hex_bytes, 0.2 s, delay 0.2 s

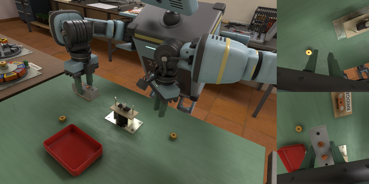R -177 379 551, 0 100 -2, 55 2 83, 36. L 95 394 463, 0 100 1, -36 -1 93, 26. Base. Camera 502, 3 57 82, 100 -6 0

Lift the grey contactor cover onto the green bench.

87C7DF98C800800800C228C38807B87FE8139DEC30800800800
